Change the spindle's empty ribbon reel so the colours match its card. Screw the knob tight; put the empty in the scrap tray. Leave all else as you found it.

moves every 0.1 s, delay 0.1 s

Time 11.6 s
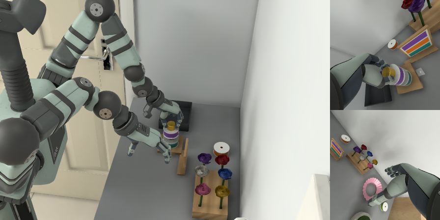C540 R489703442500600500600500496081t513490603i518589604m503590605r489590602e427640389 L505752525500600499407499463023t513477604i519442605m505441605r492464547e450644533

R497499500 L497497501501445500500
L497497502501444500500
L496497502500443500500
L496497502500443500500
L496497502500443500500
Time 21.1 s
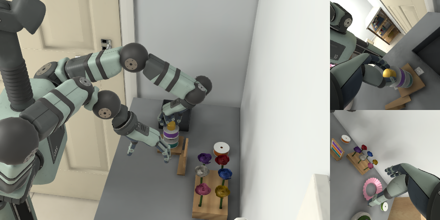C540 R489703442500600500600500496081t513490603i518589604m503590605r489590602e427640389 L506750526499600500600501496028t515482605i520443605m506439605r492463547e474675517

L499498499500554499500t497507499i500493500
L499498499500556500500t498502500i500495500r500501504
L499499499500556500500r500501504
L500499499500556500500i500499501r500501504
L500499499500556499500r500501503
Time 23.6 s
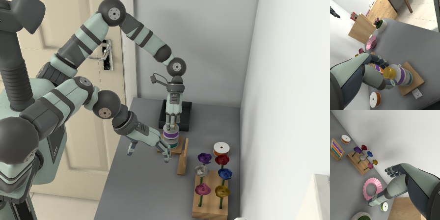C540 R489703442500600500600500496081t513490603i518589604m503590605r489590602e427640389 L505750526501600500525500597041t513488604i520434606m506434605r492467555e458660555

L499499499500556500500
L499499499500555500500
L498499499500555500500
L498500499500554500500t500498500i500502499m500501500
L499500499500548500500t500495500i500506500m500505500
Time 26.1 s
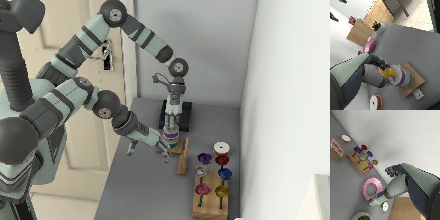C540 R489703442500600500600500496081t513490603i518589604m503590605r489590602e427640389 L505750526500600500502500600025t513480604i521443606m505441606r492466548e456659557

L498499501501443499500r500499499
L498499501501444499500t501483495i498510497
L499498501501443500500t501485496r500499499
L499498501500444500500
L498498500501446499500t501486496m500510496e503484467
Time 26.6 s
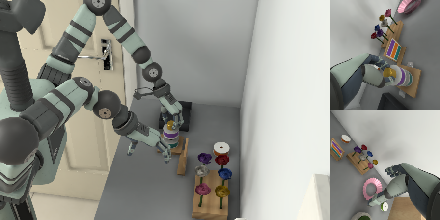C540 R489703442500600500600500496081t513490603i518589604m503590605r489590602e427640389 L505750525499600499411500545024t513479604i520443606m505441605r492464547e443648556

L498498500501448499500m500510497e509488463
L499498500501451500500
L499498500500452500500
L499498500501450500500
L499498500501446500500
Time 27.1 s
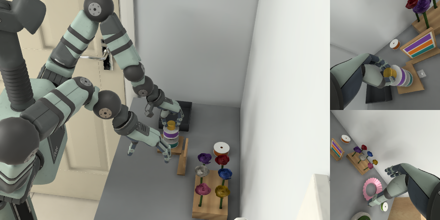C540 R489703442500600500600500496081t513490603i518589604m503590605r489590602e427640389 L506750525500600499409500458024t513480604i520443605m505441606r492464547e449643530

L499498500501443500500
L498499500500442500500i498509498
L498499501500442500500m500509497
L498499501500442501500t500486497
L498499501500443501500
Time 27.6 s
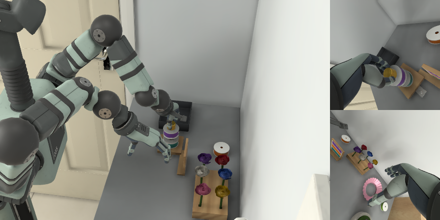C540 R489703442500600500600500496081t513490603i518589604m503590605r489590602e427640389 L506750525500600500479500402025t514480604i520443606m505442606r492464547e456650513

L498499501500444500500t500487497i499508498m500508497
L497499502500443500500t500488497i499507498m500507497
L497499502500443501500t500491498i499505499m500506498
L497500501500443501500t500493498i499504499m500504498
L497500501500444500500m500504499e517529504
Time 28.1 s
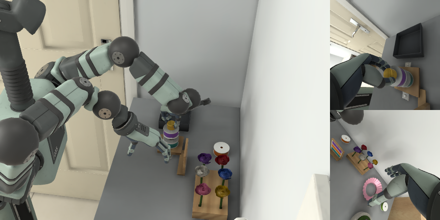C540 R489703441500600500600500496081t513490603i518589604m503590605r489590602e427640389 L506750526500600500579500438025t512481605i520444606m505442605r492464547e470669509

L497500501500443499500t500497500i500501500m500502500
L497499501500445500500t501500500i500500499m500501500e512517526
L497499501500460501500t501500500i500499500m500500499
L498500501500480501500t501501500i500499500m500499500
L498500500500502500500i500498500
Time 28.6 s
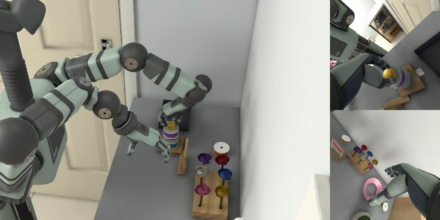C540 R489703442500600500600500496081t513490603i518589604m503590605r489590602e427640389 L506749526499600500599501510028t512483605i520443605m505441606r492464547e475675518

L498500499499519499500t500502500i500497500m500498500
L499500499499536499500t500505500i500493500m500494499r500501502
L499499499500548500500t500506500i500492500r500501504
L499499499500554500500t500504500r500502505
L500499499500555500500t500501500m500498500r500502505
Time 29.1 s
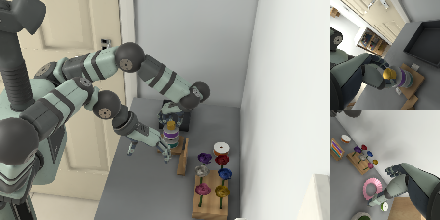C540 R489703442500600500600500496081t513490603i518589604m503590605r489590602e427640389 L506750526500600500591500459039t512487605i520436605m505435605r492465549e472672511

L500499499500556500500r500501504
L499499499500556500500r500500503
L499499499500557499500r500500502
L499499499499556499500
L499499499499555500500r500500501
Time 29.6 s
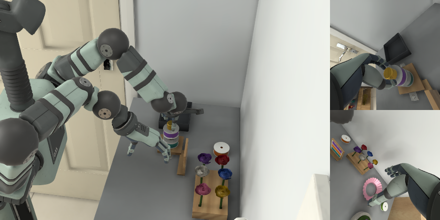C540 R489703441500600500600500496081t513490603i518589604m503590605r489590602e427640389 L506750525500600500503500400041t512488605i520434605m505434605r492466555e458654507

L499499499500555500500
L499499499500556499500
L499499500500556499500
L499499501500555499500
L499499501500554500500
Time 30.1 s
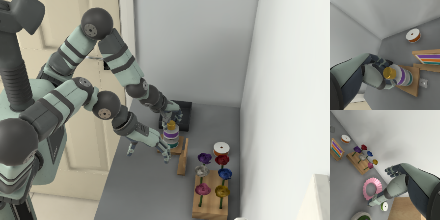C540 R489703441500600500600500496081t513490603i518589604m503590605r489590602e427640389 L505750525499600500424500435041t512488605i520434605m505434605r492466555e450645513

L499499501500552500500
L499499502500550500500
L499500502500549500500
L499500501500550500500
L498500501500551500500
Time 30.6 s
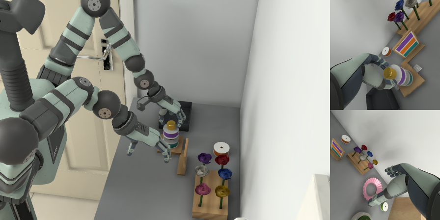C540 R489703442500600500600500496081t513490603i518589604m503590605r489590602e427640389 L505750525499600500404499530041t512488605i520434605m505434605r492466555e444646551

L499499500500553499500
L499500500500555499500
L499500500500556500500
L499500500500557500500
L499499500500557500500
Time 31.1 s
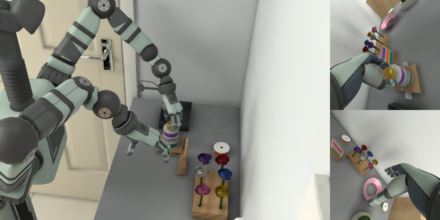C540 R489703442500600500600500496081t513490603i518589604m503590605r489590602e427640389 L505750526500600500462500592041t512488605i520434605m505434605r492466555e447653561

L499499500500556500500
L498499499500555500500
L498500499500556500500
L498500499500555500500
L499500499500556500500
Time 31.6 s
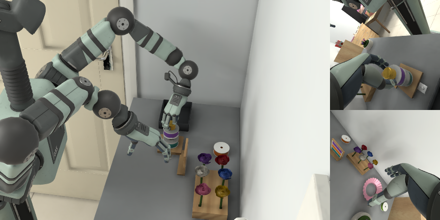C540 R489703442500600500600500496081t513490603i518589604m503590605r489590602e427640389 L505750526501600500566500575041t512488605i520434605m505434605r492466555e465664548

L499499499500556500500
L499500499500553500500t500497500i500503500m500502500
L499500500500546500500t500495500i500505500m500506500
L499499500500536500500t500495500m500505500
L499499500500525500500t500495500i500505500m500505500
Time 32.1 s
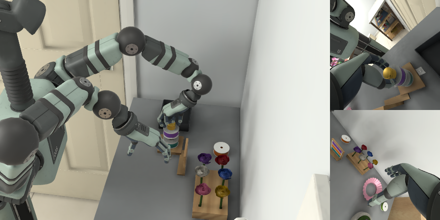C540 R489703442500600500600500496081t513490603i518589604m503590605r489590602e427640389 L506750526500600500600500504035t513485605i520437605m505437605r492466555e472669530

L499500500500516500500t500495500i500505500m500505500
hold
Lt501490498i499504499m500504499
Lt502475491i498512496m500511495r500500498
Lt504462482i497519493m499518492
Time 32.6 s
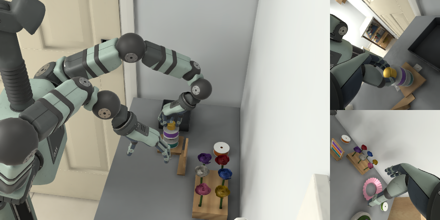C540 R489703442500600500600500496081t513490603i518589604m503590605r489590602e427640389 L506750526500600500599500484026t513480605i520441605m505441605r492466555e472670522

Lt504465484i498518494m499517493r500500497
Li498519494m499518493
Lt502473490i498515496m500515495r500500498
Lt501481494i498510498m501510497r500500498
Lt500484495i498508498m501508497r500500498
L498500500t500488497i499506499m501506498r500500498
Lt499492498i499504499m500505499r500500498
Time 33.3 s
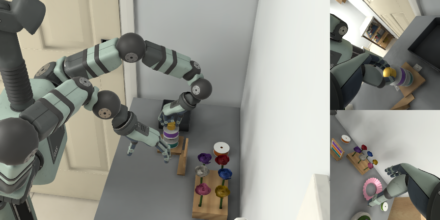C540 R489703442500600500600500496081t513490603i518589604m503590605r489590602e427640389 L506750526499600500599500484025t513480604i520442605m505441605r492466550e472670522

Lt499493498m500504499r500500498
L498500500500484500500t500491498m500505499r500499498
L498499501501462500500t500487497i499506499m500506498
L498499501500448500500t501480495i498509498m500509497
L498499501500444500500t503476492i498512497m500512496r500499499
L498498500500443500500t504475492m500512495
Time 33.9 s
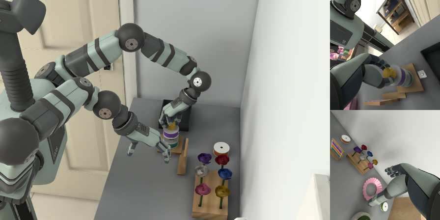C540 R489703442500600500600500496081t513490603i518589604m503590605r489590602e427640389 L506750526500600500592500538025t511479604i520443605m505441605r492465548e471668535

L498498500501443500500t505476492
L498498500500443500500i498512496m499513495r500499499e473482537
L498498500500443500500t505478493i498511497m499512496
L498498500500444500500t505481494i498509497m499510496
L498498500501443500500t504483495i499508498m500509497
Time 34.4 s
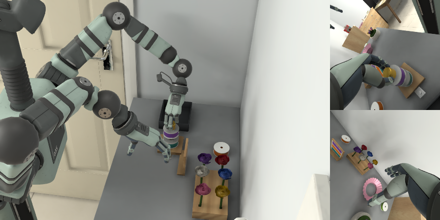C540 R489703442500600500600500496081t513490603i518589604m503590605r489590602e427640389 L505750526500600500516500599024t511479604i520443605m505441605r492464547e458660555

L498498500501443500500t504485496i499508498
L498498500501444499500
L498498500501444499500
L498498500501444500500
L498498500501445500500t503484496i499510498e496481470
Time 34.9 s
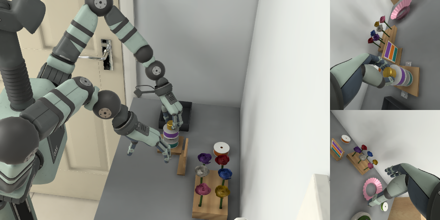C540 R489703442500600500600500496081t513490603i518589604m503590605r489590602e427640389 L505750525499600500418500557025t512479604i520442605m505441605r492464546e443649558

L498498499501447499500t503482495i498511497m500511496e503486466
L498497499501449499500e510489459
L499497499500451499500t503483495
L499498499500451500500t503484495
L499498499501449500500i499510497m500510496
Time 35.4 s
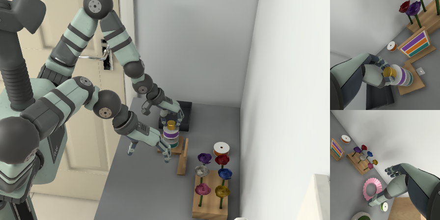C540 R489703442500600500600500496081t513490603i518589604m503590605r489590602e427640389 L505750525500600499402500479025t513479604i520441606m505441605r492464546e447644541

L499498499501445500500
L499498500500442500500t501484495
L499498500500442500500t501482495i498511497m499511496
L499498501501443500500t501481494
L499498501501442500500t502480494i498512497m499511496
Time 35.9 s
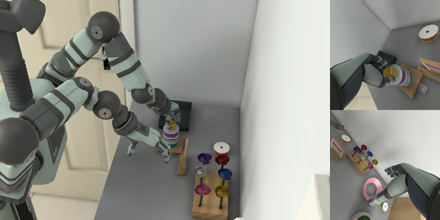C540 R489703442500600500600500496081t513490603i518589604m503590605r489590602e427640389 L506750525500600500474500404025t513479604i520442605m505442605r492464546e456650511

L498498502500442500500
L498498503500443500500i498511497
L497499503500443500500
L497499503501443500500t501482495i498508498m500508497
L497499502500442500500t501484496i499507498m500507498
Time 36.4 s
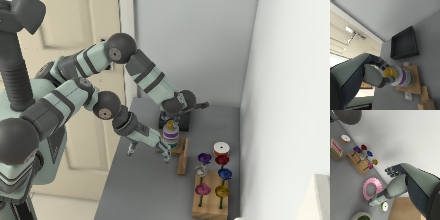C540 R489703441500600500600500496081t513490603i518589604m503590605r489590602e427640389 L506750525500600500569500428025t513480605i520443605m505443605r492464546e468666509

L497499502500443500500t501488498i499505499m500504499e516526508
L496499502500444500500t501496500i500501500m500501500
L496499503500448501500t501500500i500499500m500500499
L497500502500465500500t501500500m500499500
L497500502500486500500i500498500
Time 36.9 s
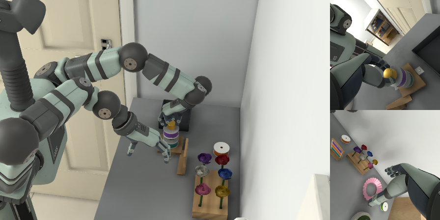C540 R489703442500600500600500496081t513490603i518589604m503590605r489590602e427640389 L506749526500600500600500506028t512483605i520443605m505441605r492464546e474674516

L497500500500507500500t501500500i500498500m500499500
L498500499500524500500t501503499i500496500m500497499
L499500499500540500500t501506499i500493500m500493500r500501503
L499499499499551500500t500506499r500501504
L499499499499556500500t500504500r500500505
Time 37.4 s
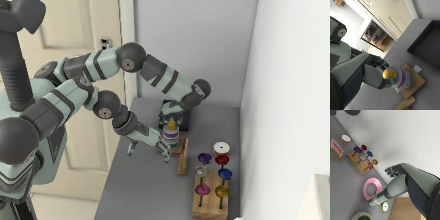C540 R489703442500600500600500496081t513490603i518589604m503590605r489590602e427640389 L506750526500600500593500462039t513487604i520436605m505435605r492465549e472671511

L499499499500556500500t499500500r500501505
L499499499500556500500r500501504
L499499499500556500500r500501503
L500499499500555499500r500501502
L500499499500556499500e474472499
